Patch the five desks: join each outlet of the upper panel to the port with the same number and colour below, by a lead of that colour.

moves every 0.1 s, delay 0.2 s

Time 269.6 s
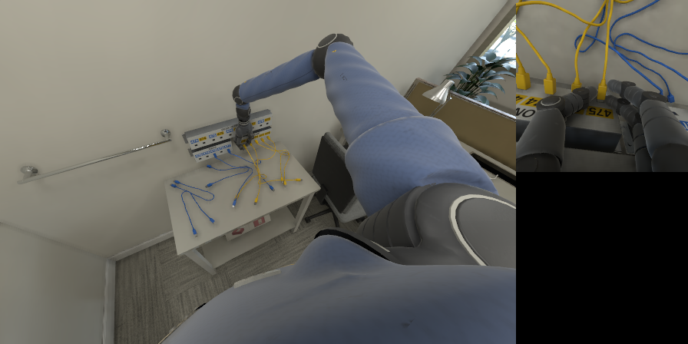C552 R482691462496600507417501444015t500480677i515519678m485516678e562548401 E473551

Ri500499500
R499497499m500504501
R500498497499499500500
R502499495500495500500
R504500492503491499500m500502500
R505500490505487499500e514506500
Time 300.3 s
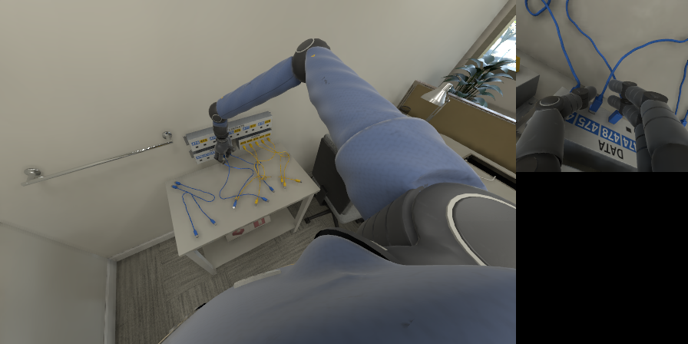C552 R453697439491598518445510417018t500480676i515520678m485521679e549551401 E473551

hold
R500498498
Rt500504500i500496500m500497500
R501499499t500505500i500495500m500496500
R501499499i500495500
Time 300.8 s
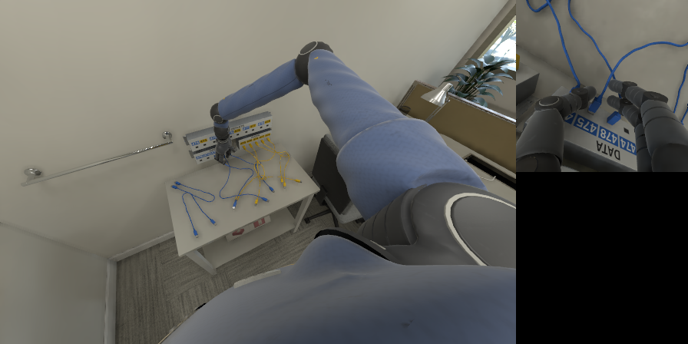C552 R453697439491598519445511417018t500479676i515520678m485520678e550552401 E473551

R501499499t500505500i500495500m500496500
Rt500505500i500494500m500496500
Rt500505500m500496500
Rt500505500i500493499m500496500
R497497499t500499500i500493499m500496500
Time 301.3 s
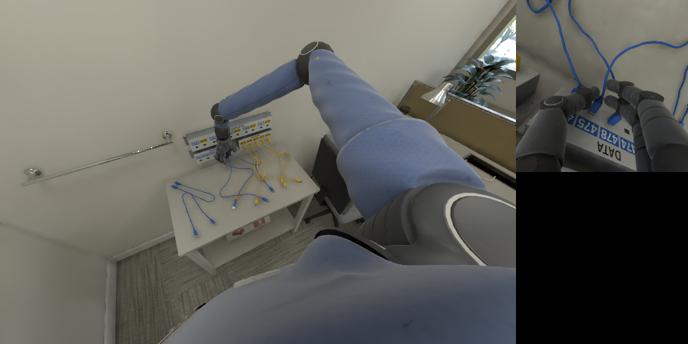C552 R454698439490598519445510417005t500487677i515514679m485514678e550552401 E473551

R494495500i500493499m500496500
R493495503t500499499i500493499m500501500
R494496506i500493499m500501500
R494498508i500498499m500499500
R494498509t500515494i500488494m500487495
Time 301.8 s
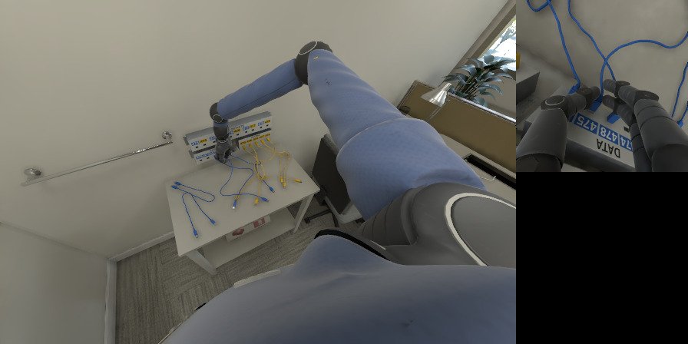C552 R452697440491598518445510417003t500485677i515509679m485512678e548552401 E473551

R494497510t500529485i500478488m500475489
R493497510t500536478i500470483m500467483
R494498506i500473485
R494498504i500475486
hold
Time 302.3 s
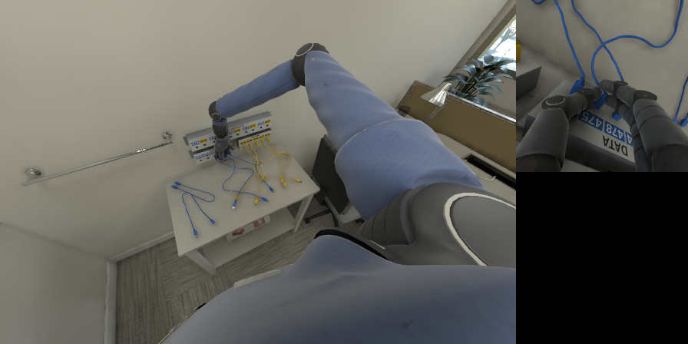C552 R451697443491598518445510417000t500489675i515504676m485515679e546553401 E473551

R493499504
hold
hold
R497498501t500532480i500477487
R500496498t500522487i500487492m500476488
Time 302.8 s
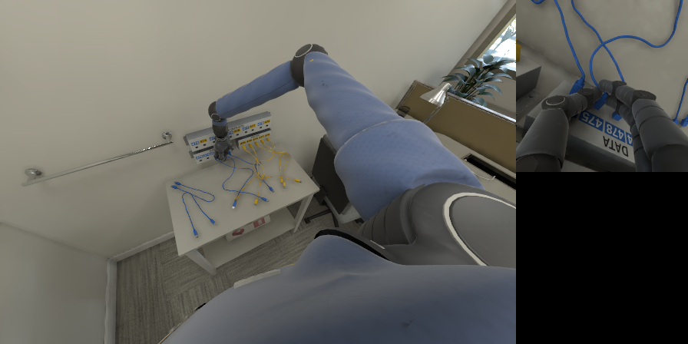C551 R450697444491598518445510417000t500489675i515503676m485515679e545554402 E473551

R501489496t500503497i500505499m500493495
R502481493t500489501i500518502m500506499
R504473488t500487501i500520503m500508499
R507469482500499500500t500487502i500518502m500508500e512480500
R506476474499495499500t500494501m500504500
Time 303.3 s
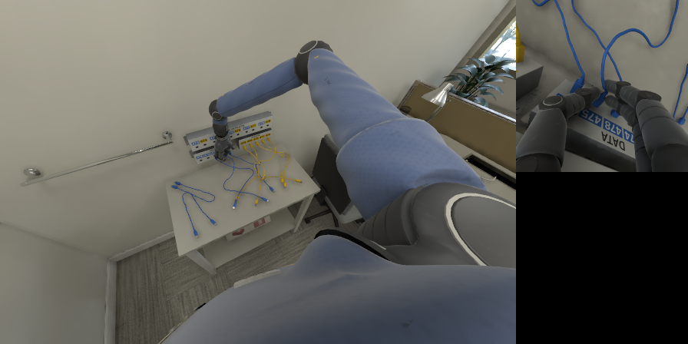C552 R453692440490598519445511417015t500481676i515518678m485519678e551550400 E473551

R503486468499490498500t500499500i500502500
R496498464498479498500i500498500
R490508461496470497500t500502500i500496500
R486513459496466497500t500501500e492514501
R485515459497466497500e489516500
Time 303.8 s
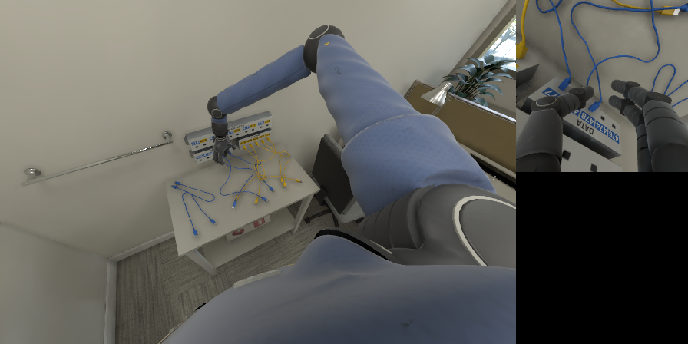C552 R452687424489598513471509405025t500475676i515524678m485523678e553543401 E473551

R487516461498466497500
R488517462498464496500
R486514464499463496500e477514499
R487518463499464495500
R489518466499464495500
